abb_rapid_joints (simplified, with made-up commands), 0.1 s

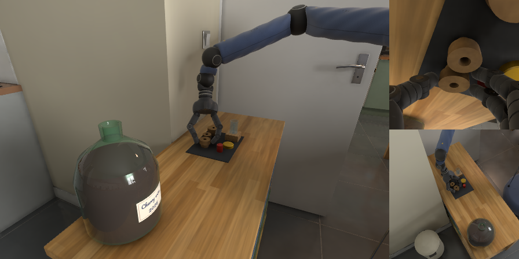R joints 104 55 -123 93 -54 33 -59, 769 -353 758, -10 49 -87, -98 -19 0, 50, tips 0 -37 177, 15 36 178, -15 36 178. Torso joints 559. Base. Camera 624 461 1171, 21 -89 -41, -97 -23 0
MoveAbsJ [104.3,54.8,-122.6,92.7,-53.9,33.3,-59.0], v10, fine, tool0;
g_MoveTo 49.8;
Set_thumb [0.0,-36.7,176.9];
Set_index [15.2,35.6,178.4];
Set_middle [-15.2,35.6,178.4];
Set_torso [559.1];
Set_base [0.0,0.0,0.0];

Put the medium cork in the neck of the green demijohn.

g_MoveTo 38.7;
Set_thumb [0.0,-30.7,176.9];
Set_index [15.2,29.6,178.4];
Set_middle [-15.2,29.6,178.4];
Set_base [0.1,0.2,0.0];
